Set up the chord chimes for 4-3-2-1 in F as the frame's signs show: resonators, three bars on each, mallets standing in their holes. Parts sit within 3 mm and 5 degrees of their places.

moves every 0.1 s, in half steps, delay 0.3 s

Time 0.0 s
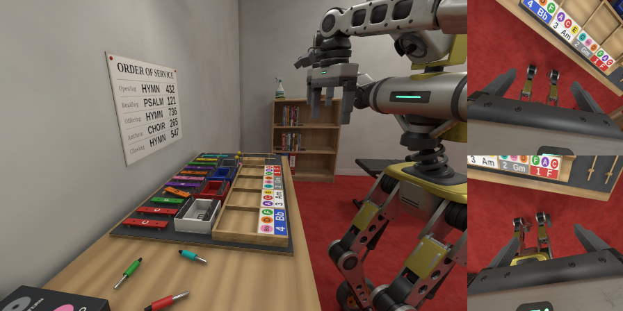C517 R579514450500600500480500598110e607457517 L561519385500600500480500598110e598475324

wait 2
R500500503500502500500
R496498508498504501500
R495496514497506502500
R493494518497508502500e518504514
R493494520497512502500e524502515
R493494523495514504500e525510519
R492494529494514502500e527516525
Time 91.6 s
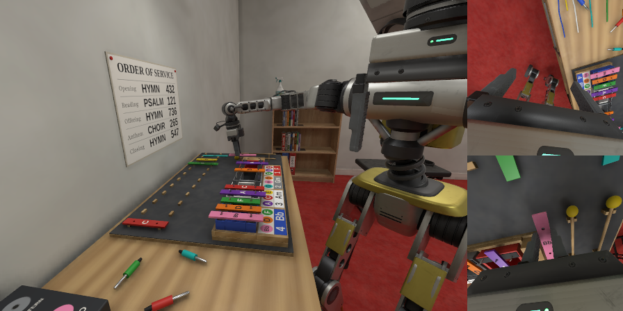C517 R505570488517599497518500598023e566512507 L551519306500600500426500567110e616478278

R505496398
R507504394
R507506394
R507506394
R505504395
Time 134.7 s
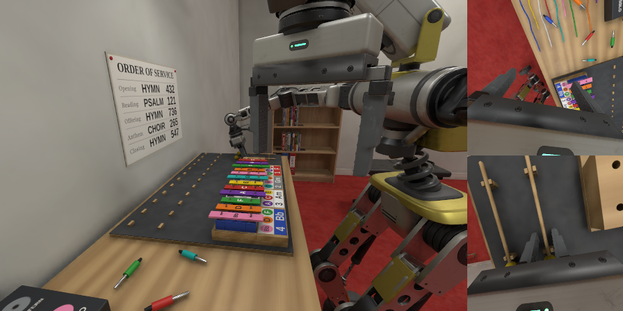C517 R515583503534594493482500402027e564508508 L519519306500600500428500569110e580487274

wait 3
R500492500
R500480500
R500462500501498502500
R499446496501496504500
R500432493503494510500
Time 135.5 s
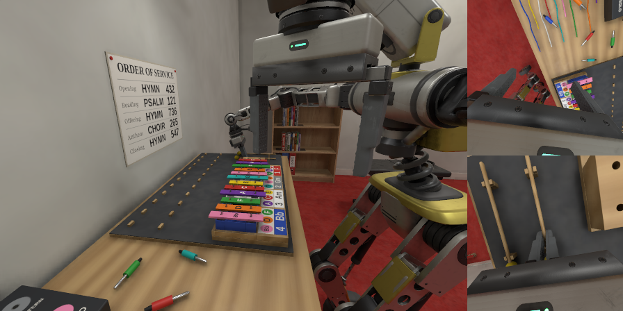C517 R515582503534594493482500402006e565508509 L519519306500600500428500569110e580487274

R499426488502488519500
R500422477502476536500
R499424466502466552500
R500430457497458565500
R499438453489452571500
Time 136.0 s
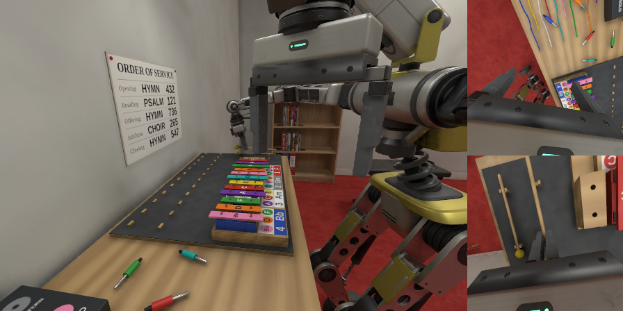C517 R515567502526596497488500401006e571502513 L519519306500600500428500569110e580487274

R498442451482450572500
R498442448476448571500
R498442448468448570500
R499442450463450566500e589542497
R499448453459452559500
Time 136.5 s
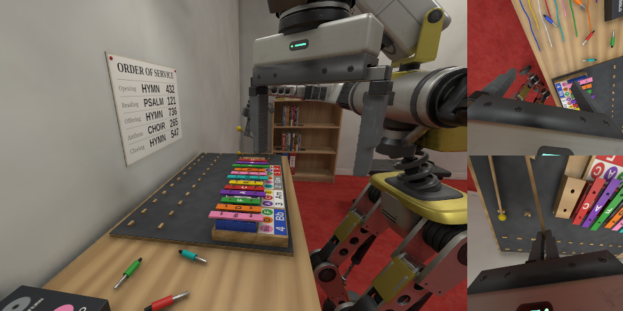C517 R515550492473596493523500403006e599504523 L520519306500600500428500569110e580487274

R497454457456456551500
R497474470462466539500e512526496
R498498481474476528500
R499506488487486515500
hold
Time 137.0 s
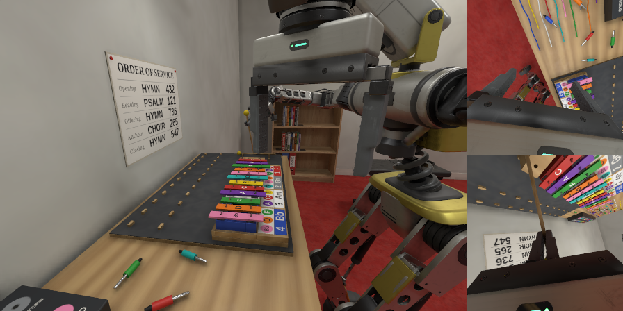C517 R514534478438556446565499424006e619513524 L520519306500600500428500569110e580487274

hold
R502500499500500500500
hold
R501516502
R503536500
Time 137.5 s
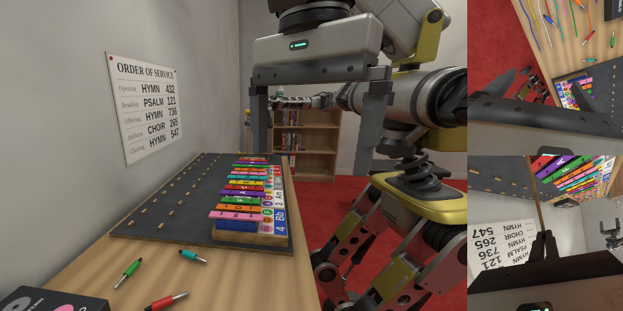C517 R514533475439534429576500435006e619516523 L519519306500600500428500569110e580487274

R503544500
R500542500e498494501
R499532498502500499500e492484503
R498518494503500498500
R500508493
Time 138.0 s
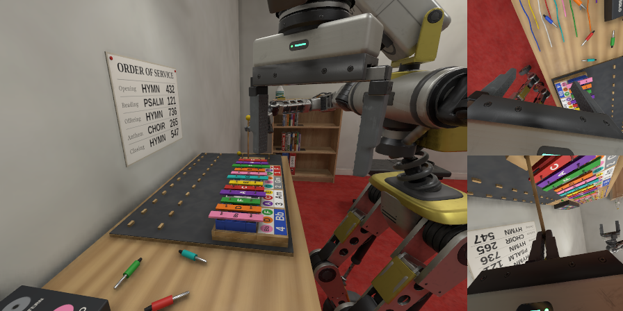C517 R514539475439534428576500435006e619516523 L520519307500600500428500569110e580487274

R499504496
hold
hold
hold
R502500499
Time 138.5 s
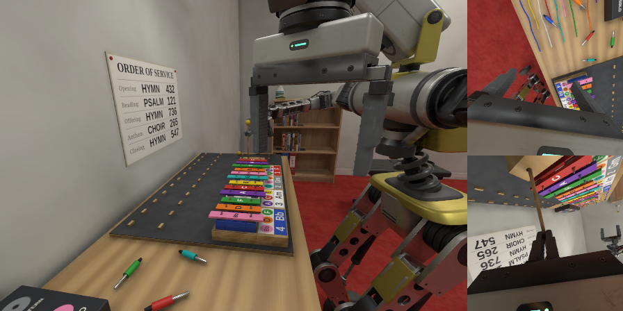C517 R514544474439536429576501435006e618514524 L520519307500600500428500569110e580488274

hold
R502500499
hold
R502500499
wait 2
R501496502497500500500
R499494506494500499500
R498496501
R499500496500500500500
R501504494
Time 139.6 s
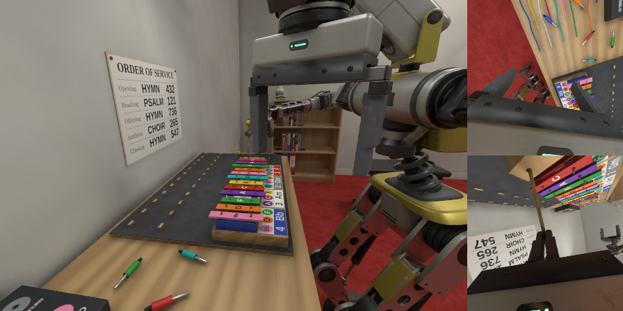C517 R514544474439535429576501435006e618514524 L519519307500600500428500569110e580488274

R499504496
hold
hold
hold
R502502499
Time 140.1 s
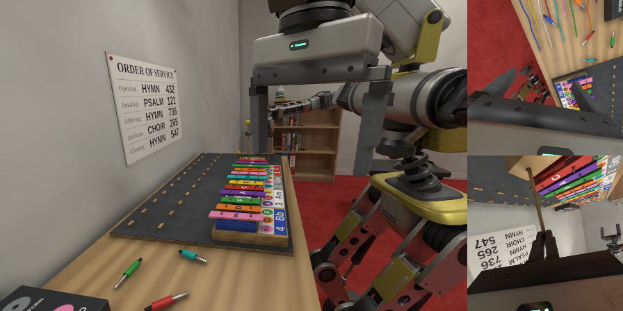C517 R514544474439535429576500435006e618514524 L520519307500600500428500569110e580488274

hold
R502500499
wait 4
R502500499499500498522
hold
hold
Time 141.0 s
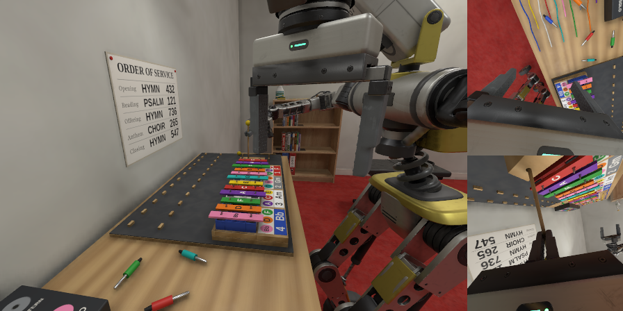C517 R514545474439534429576501435006e618514524 L519519307500600500428500569110e580488274

hold
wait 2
R496500501
R491500502500500500492
hold
hold
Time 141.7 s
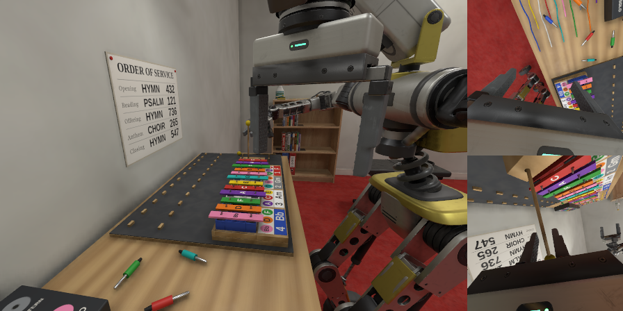C517 R514545474439534429576500435028e618514524 L520519306500600500428500569110e580488274

R500500500500500500492
hold
R500500500500500500495
hold
R500500500500500500497
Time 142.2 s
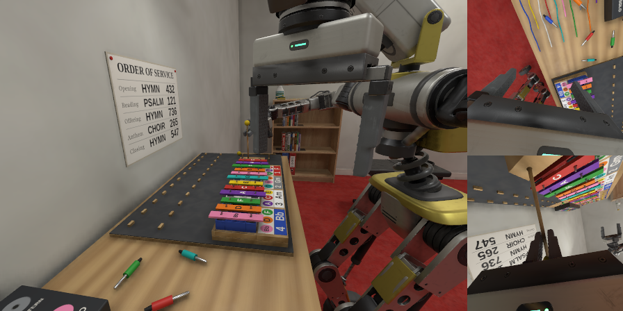C517 R513545474439534429576500435012e617514524 L520519306500600500428500569110e580488274

hold
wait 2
R500492500
R500486500
hold
hold
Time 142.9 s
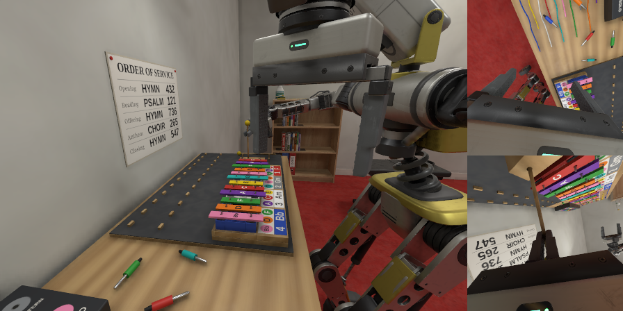C517 R513545474439534429576500435006e617514524 L520519306500600500428500569110e580488274

R500500500
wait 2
R502498503500500503500
R504500505498500504500
R502504499
R499508496
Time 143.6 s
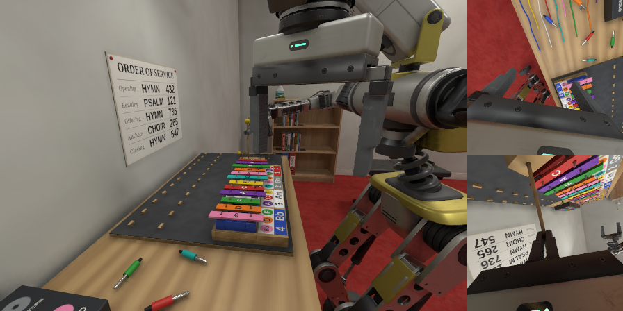C517 R513543474439534429576500435006e617514524 L520519306500600500428500569110e580488274

R501508494
R500506497e498492501
hold
hold
hold
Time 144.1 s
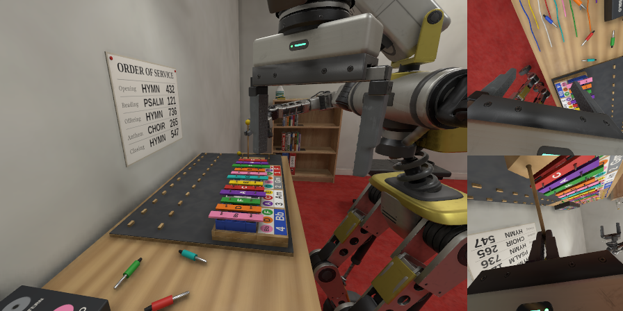C517 R514544474438533428576501435006e618514524 L519519307500600500428500569110e580488274

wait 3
R499500498
hold
hold
R500500497
hold
R503498498
R502498499498500501500
hold
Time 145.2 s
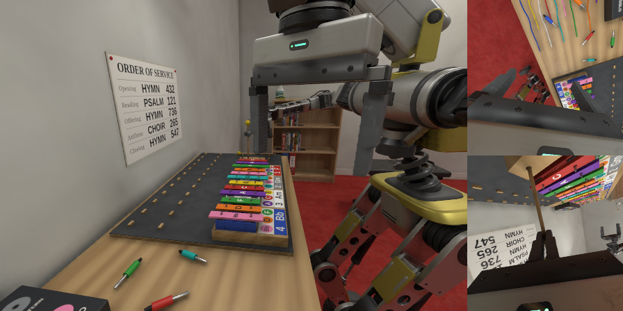C517 R514544473439533429576501435006e617513524 L520519307500600500428500569110e580488274

hold
hold
R500500497500500500522
hold
R500500500
hold
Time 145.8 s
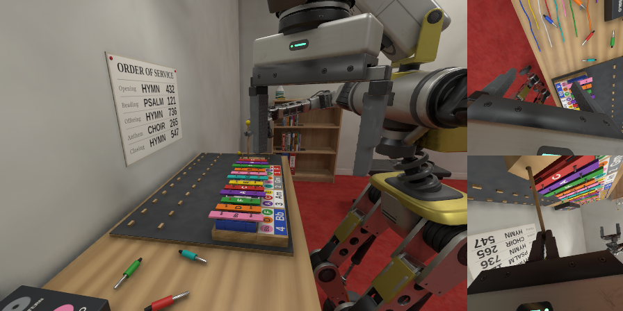C517 R514544473438533429576501435011e618513524 L520519307500600500428500569110e580488274

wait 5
R501500502
hold
hold
hold
R506500508
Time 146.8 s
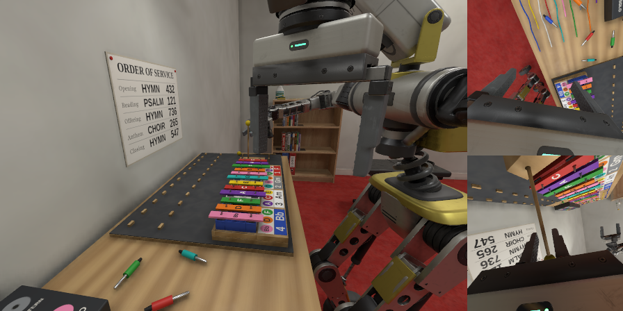C517 R514544473438533429576501435028e618513524 L519519306500600500428500569110e580488274

R512498516498500501500
R519496525
R526494530
R531496534
R531498537
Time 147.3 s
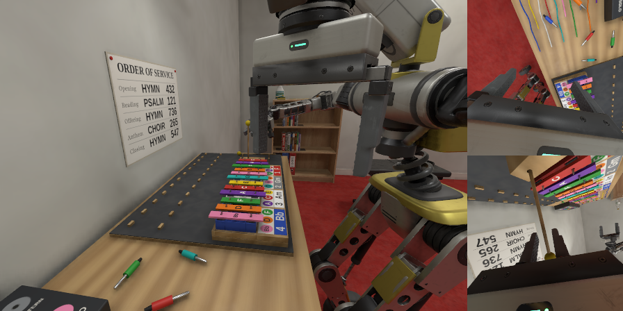C517 R516544476438532428576501435028e620514523 L520519306500600500428500569110e580488274

R534502544503502498500
R535508552510508490500
R517522555525524473500
R499536554540538457500e505452504
R488540550543542447500e476452511
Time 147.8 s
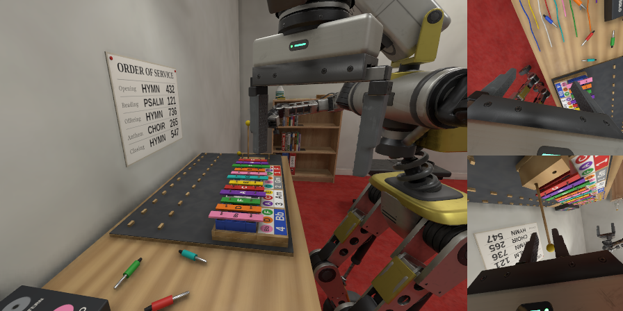C517 R524543485438533429575501434028e629517521 L519519306500600500428500569110e580488274

R485540552537544444500
R484544555534548439500
R485546559532550433500
R484546561527552426500
R486548561519554423500
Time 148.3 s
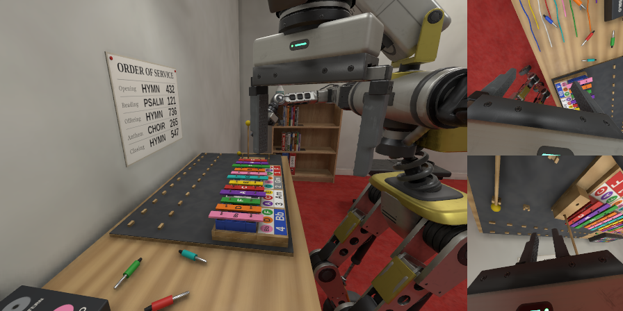C517 R524554501447579471547499412028e627507522 L520519306500600500428500569110e580488274

R489546554512548427500
R490542543504538439500
R491538537500534447500e390510461
R494536532499528456500
R494536522500520470500
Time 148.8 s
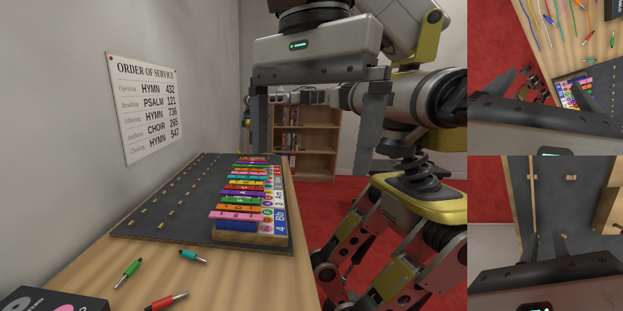C517 R520565516499600500506500400028e593508522 L519519307500600500428500569110e580488274

R498534514498512481500
hold
hold
hold
hold
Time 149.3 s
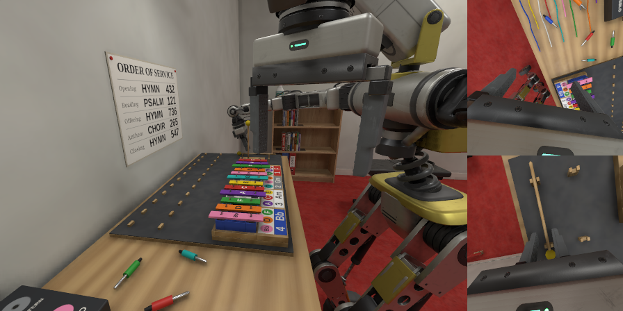C517 R519575523534594494482500402028e570512512 L519519306500600500428500569110e580488274

R497520500
R497536500
R499536498
R500526500
R500514500
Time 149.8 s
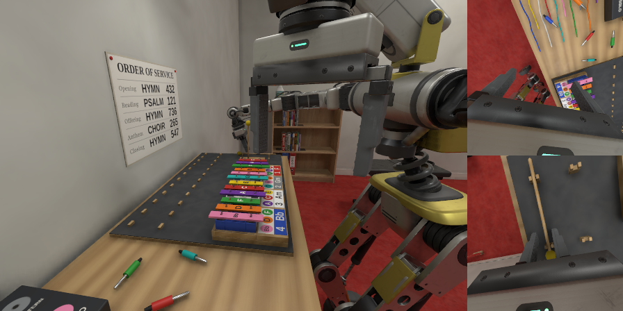C517 R519578523534594494482500402028e569513512 L520519306500600500428500569110e580488274

R500504500
hold
R500500500500500500472
hold
R500500500
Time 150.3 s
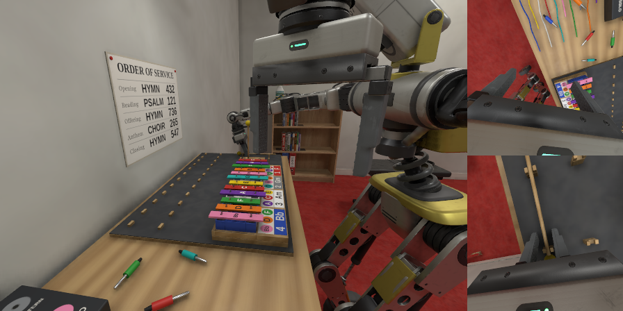C517 R518583523534594494482500402028e568515511 L519519307500600500428500569110e580488274

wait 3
R500492500
R502482499
R501464492500496507500
R502450483502490516500
R504446472502482526500
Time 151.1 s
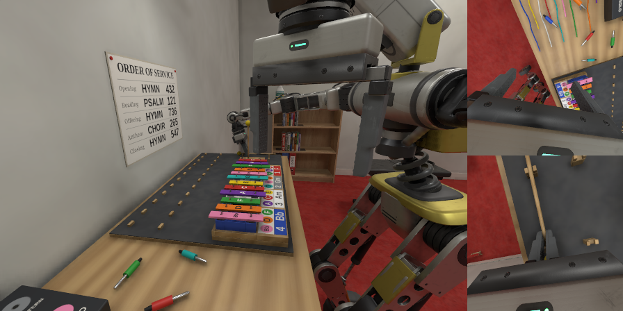C517 R518583523534594494482500402006e568515511 L519519306500600500428500569110e580488274

R505446461502476536500
R509444450500470546500
R512440437496464554500
R512436430492460559500
R511434426488458563500
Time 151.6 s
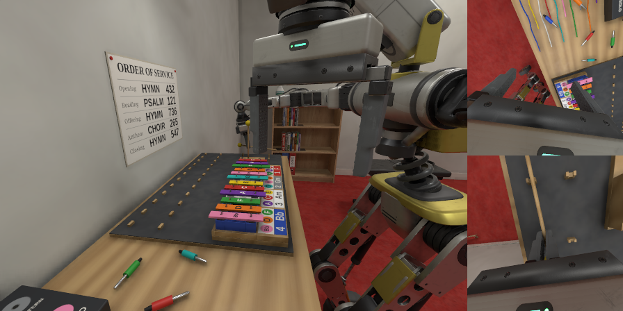C517 R519570517516599499495500400006e583509519 L519519306500600500428500569110e580488274

R511436426482456562500
R511436426476456561500
R511434426471456558500
R511434426467456556500
R511436429463456554500e557524489 Le500498500
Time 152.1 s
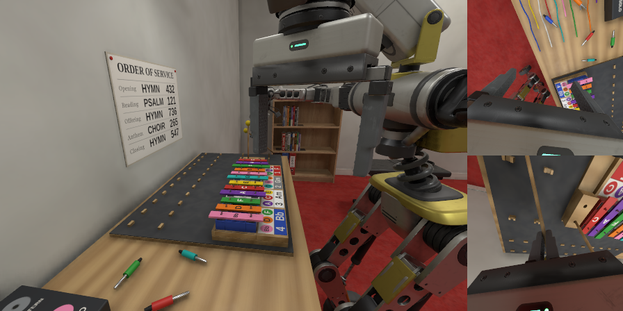C517 R522552499462592488532500405006e613506524 L520519306500600500428500569110e580488274

R508438431459458552500e535536490
R506456442462464542500e514534495
R504484459471474528500e500532497
R502500476482486516500e496524498
R503504490493494508500e497504500
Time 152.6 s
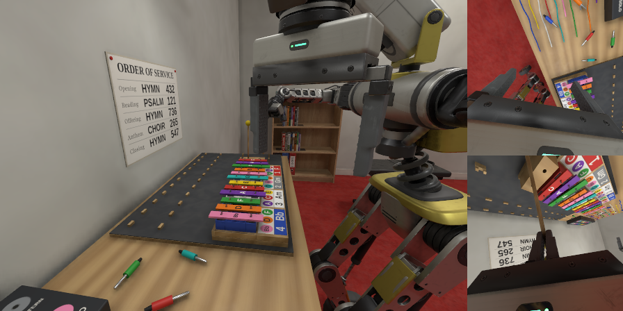C517 R525535478437552443567500426006e631509521 L520519306500600500428500569110e580488274

hold
hold
hold
R500520500502500499500
R500540500
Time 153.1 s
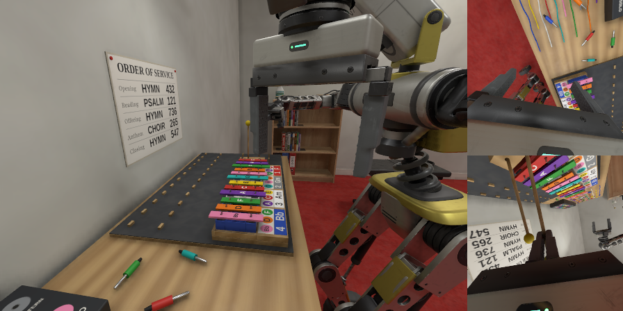C517 R526533472439534428576500435006e632514521 L520519306500600500428500569110e580488274

R500544500
R500540497
R499528496502500499500
R498514494
R499508496502500499500
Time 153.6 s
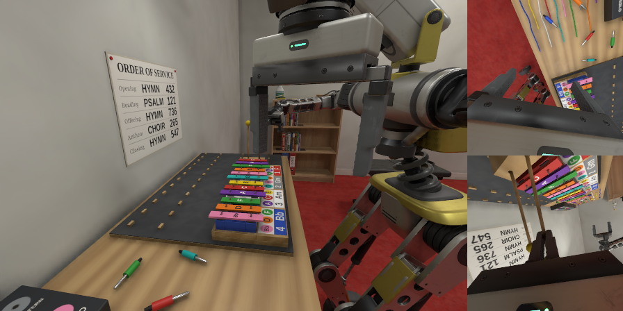C517 R526538473439534429576500435006e631514521 L519519306500600500428500569110e580488274

R500506497
hold
hold
hold
hold
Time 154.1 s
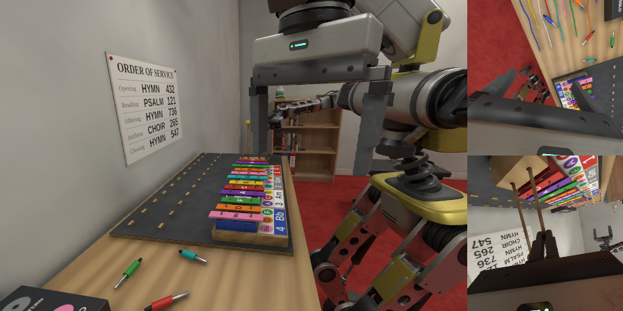C517 R526544472439536429576500435006e630514521 L519519307500600500428500569110e580488274

hold
R500498497
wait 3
R500496503497500502500
R501494504494500502500
R500496500
R499502496500500500500
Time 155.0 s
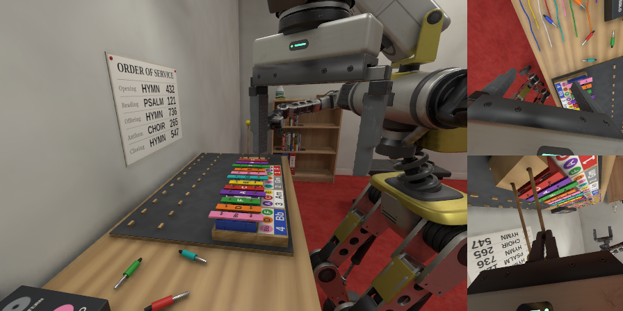C517 R526544471439536429576501435006e630513521 L519519307500600500428500569110e580488274

R498504494
R499504496
hold
hold
hold
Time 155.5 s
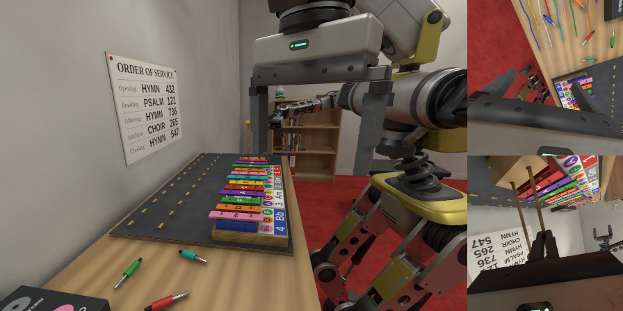C517 R526544471439535429576500435006e630514521 L520519306500600500428500569110e580488274

R500498503496500501500e503512498
R501494504494500502500
R500496500
R499502496
R498504494
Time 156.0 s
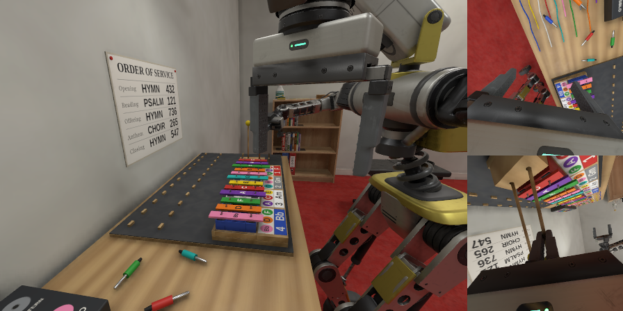C517 R526544472439533428576500435006e630515521 L519519307500600500428500569110e580487274

R499504496
hold
hold
R499500498500500500500
hold
